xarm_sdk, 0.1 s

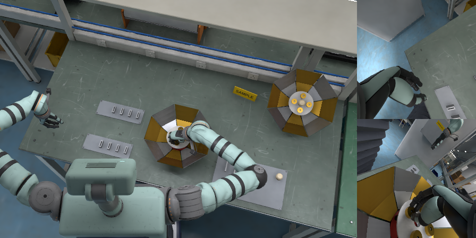R 373 -190 118, 1 2 -100, 33 94 2, 5, tips 4 30 103, 21 48 104, 5 48 103. L 426 322 217, -1 -60 -80, 15 -79 59, 16, tips 13 -25 105, 20 -54 105, 6 -54 106. Base. Camera -234 -222 1718, 41 1 -91, 0 -100 -1
right.set_servo_cartesian([373.2, -190.4, 118.3, 178.9, 0.0, 160.8])
right.set_gripper_position(58)
right.move_thumb(4.5, 30.3, 102.7)
right.move_index(20.7, 48.5, 104.1)
right.move_middle(5.3, 48.2, 102.7)
left.set_servo_cartesian([425.9, 321.8, 217.5, 143.8, 5.6, 6.6])
left.set_gripper_position(174)
left.move_thumb(12.6, -24.9, 104.7)
left.move_index(20.3, -53.9, 105.4)
left.move_middle(5.6, -54.1, 105.7)
base.move(0.0, 0.0, 0.0)

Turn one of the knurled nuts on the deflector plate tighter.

right.set_servo_cartesian([374.3, -192.8, 108.3, 179.4, 0.2, 148.3])
right.set_gripper_position(24)
right.move_thumb(13.3, 33.6, 102.6)
right.move_index(19.9, 47.2, 104.2)
right.move_middle(5.4, 49.4, 104.5)
left.set_servo_cartesian([427.7, 320.9, 217.0, 143.9, 5.7, 6.6])
left.set_gripper_position(177)
left.move_thumb(12.7, -24.7, 104.7)
left.move_index(20.2, -53.1, 105.4)
left.move_middle(5.5, -53.7, 105.7)
base.move(0.0, -0.1, 0.0)
